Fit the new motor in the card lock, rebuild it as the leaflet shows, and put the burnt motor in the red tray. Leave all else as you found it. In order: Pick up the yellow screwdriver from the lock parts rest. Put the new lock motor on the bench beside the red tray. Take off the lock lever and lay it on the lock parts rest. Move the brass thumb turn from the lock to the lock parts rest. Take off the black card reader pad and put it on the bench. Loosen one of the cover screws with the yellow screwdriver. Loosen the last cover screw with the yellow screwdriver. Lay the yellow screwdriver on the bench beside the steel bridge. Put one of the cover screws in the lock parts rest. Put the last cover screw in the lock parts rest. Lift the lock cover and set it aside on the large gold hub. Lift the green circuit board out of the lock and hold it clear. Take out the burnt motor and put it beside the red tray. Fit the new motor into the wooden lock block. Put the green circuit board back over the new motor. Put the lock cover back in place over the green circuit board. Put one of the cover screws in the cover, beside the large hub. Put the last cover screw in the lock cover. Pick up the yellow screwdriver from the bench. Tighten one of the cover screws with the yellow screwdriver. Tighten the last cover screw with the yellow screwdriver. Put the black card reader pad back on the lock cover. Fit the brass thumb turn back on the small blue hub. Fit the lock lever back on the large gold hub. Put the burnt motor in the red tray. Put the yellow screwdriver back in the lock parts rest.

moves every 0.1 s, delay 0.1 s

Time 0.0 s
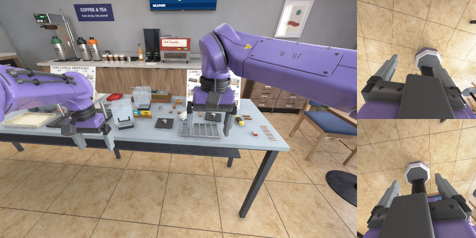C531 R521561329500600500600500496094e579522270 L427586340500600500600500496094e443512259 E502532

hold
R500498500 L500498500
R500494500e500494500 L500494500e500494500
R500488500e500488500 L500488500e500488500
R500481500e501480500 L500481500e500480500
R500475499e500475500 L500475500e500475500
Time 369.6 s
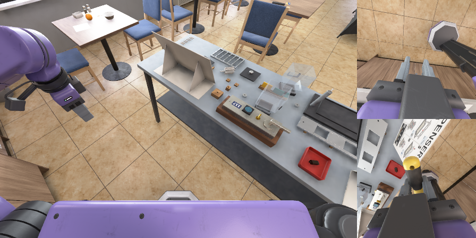C557 R677590254501600501504501400031e620555198 L425591313500600500570500429034e369556254 E500557

R499499502 B547502539
L499501501 B552503543
B557503544
L498501501 B562504547
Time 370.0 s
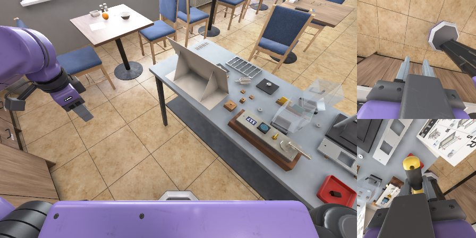C557 R677590254501600500504500400031e620555200 L425591313500600500570500429034e368556254 E500557

B566504548
B568505550
B571505550
R499499501 L499500500 B574505551
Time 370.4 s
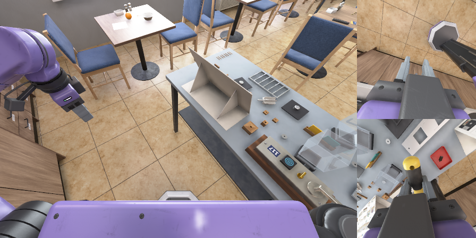C557 R677590254501600500504500400031e620555201 L424592313500600500570500429034e368556254 E500557

B575505550
B576505551
B576505551
B576505550
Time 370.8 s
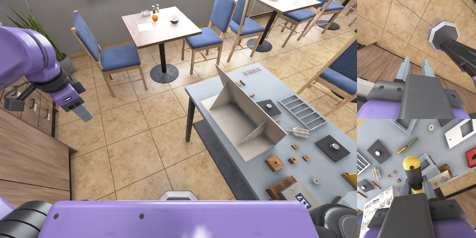C557 R677591255501600500504500400031e620555195 L424591313500600500570500429034e369556252 E500557

B575504549
B573504548
B571504548
B568504547
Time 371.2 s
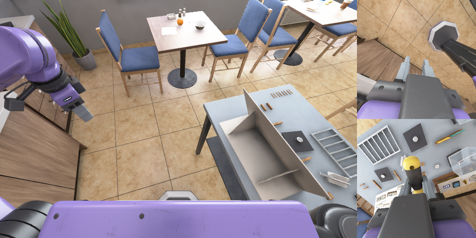C557 R677590254501600500504500400031e620555201 L424592313500600500570500429034e368556253 E500557

B565504543
B561503541
B556503537
R499499498 B551502533
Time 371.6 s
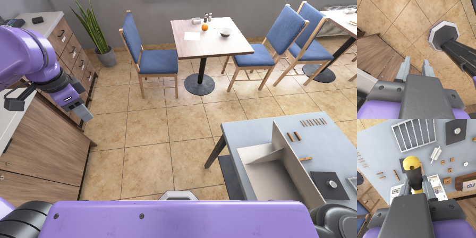C557 R677590254501600500504500400031e620555199 L424592312500600500570500429034e368556253 E500557

R499499497 B546502529
B541502525
B535501521
L500500499 B529501515
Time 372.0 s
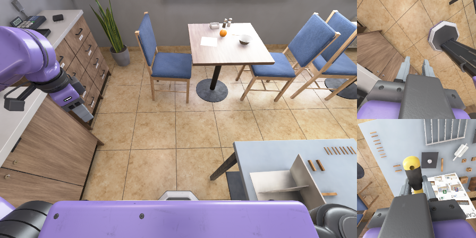C557 R677590254501600500504500400031e620555194 L424592312500600500570500429034e369556252 E500557

R500499497 B522501511
L501499498 B515501508
B508501503
hold
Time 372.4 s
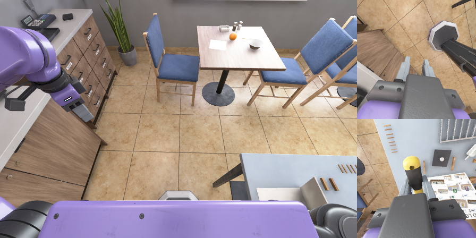C557 R677590254501600500504500400031e620555194 L425592313500600500570500429034e369556252 E500557

hold
hold
hold
hold
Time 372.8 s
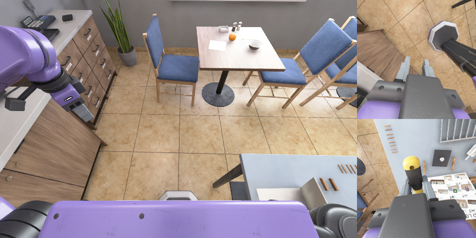C557 R677590254501600500504500400031e620555195 L425591313500600500570500429034e369556253 E500557

hold
hold
R500500499
hold
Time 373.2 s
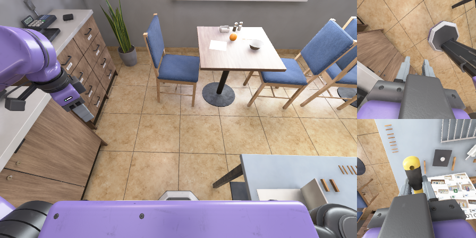C557 R677590254501600500504500400031e620555195 L425592313500600500570500429034e369556253 E500557

hold
hold
R500508500 B500500500
R500518499
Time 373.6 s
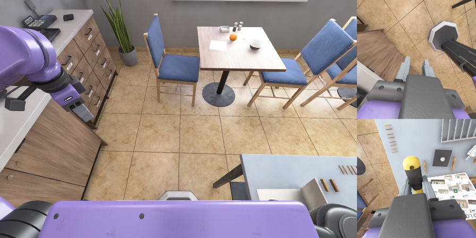C557 R677590254501600500504500400031e620555194 L425592313500600500570500429034e369556253 E500557

R500534498
R500547498
R499559498e498529492
R499565498e498531493
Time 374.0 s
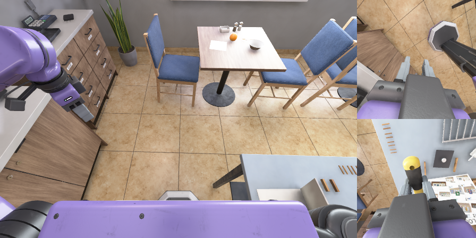C557 R677601254501600500503500400031e620561193 L425592313500600500570500429034e369556253 E500557

R499568499e499531495
R499568498e498529498
R499569498e498528498
R499569498500500500500e499528501
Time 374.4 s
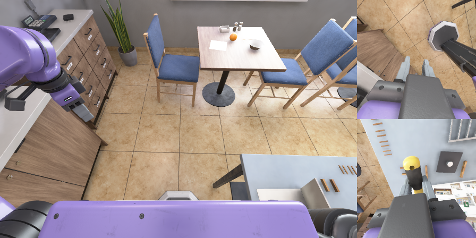C557 R677620253501600500503500400031e619568192 L425591313500600500570500429034e369556253 E500557

R499569498e500526503
R499568498500500501500e501523505
R500565498e501522506
R500559498e501521507
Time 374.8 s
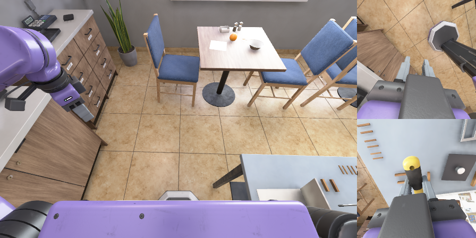C557 R677643253500600500503500400031e619577192 L425592313500600500570500429034e369556253 E500557

R500549499
R500540500
R500530500
R500522499
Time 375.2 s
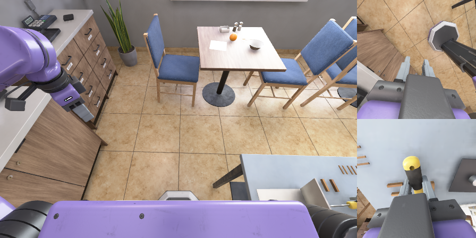C557 R676661252499600500504500400031e620583195 L425592313500600500570500429034e369556253 E500557

R499513500
R500506499500500499514
R500502500500500499513
hold
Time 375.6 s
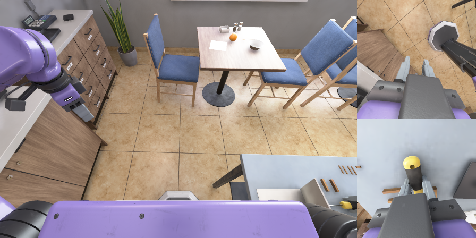C557 R677667252500600500504500400045e620585196 L425592313500600500570500429034e369556253 E500557

hold
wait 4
R501500499
hold
hold
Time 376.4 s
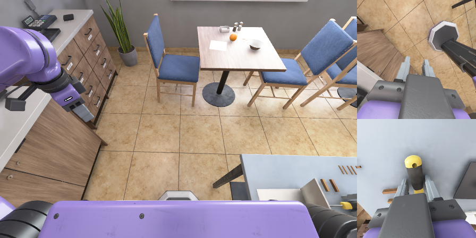C557 R677667252500600500504500400044e620585196 L425592313500600500570500429034e369556253 E500557

hold
R500493500
R500484500e498498496
R500473500e497495494
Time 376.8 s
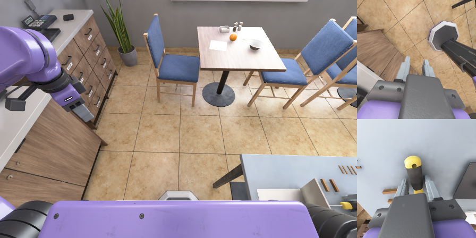C557 R677665252500600500504500400044e620584195 L425592313500600500570500429034e369556253 E500557

R499465500
R499457500
R500450500
R500443500e498482493
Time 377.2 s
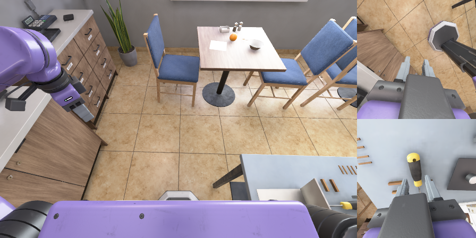C557 R677652252500600500504500400044e619580193 L425592313500600500570500429034e369556253 E500557

R500438500e499482495
R500439500
R500443500
R500455500
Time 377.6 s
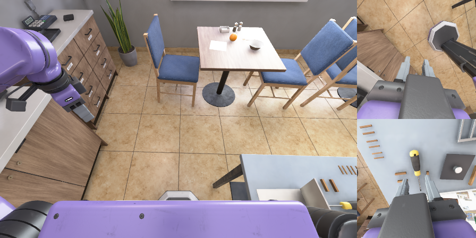C557 R677636252501600500504500400044e619576191 L425592313500600500570500429034e369556253 E500557

R500467501
R500481501
hold
R500497500
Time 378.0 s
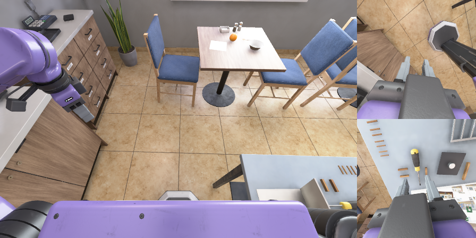C557 R677625252500600500504500400044e619570191 L425592313500600500570500429034e369556253 E500557

hold
hold
hold
hold
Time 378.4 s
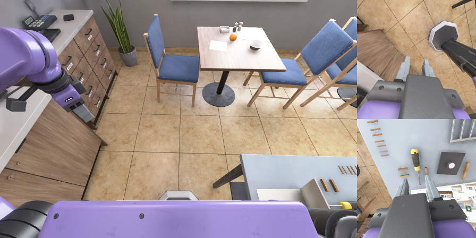C557 R677625252500600500504500400044e619570191 L425592313500600500570500429034e369556253 E500557

hold
hold
hold
hold
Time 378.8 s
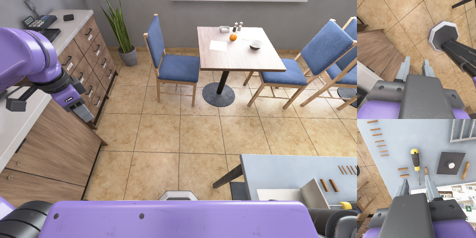C557 R677625252500600500504500400044e619570191 L425592313500600500570500429034e369556253 E500557

done
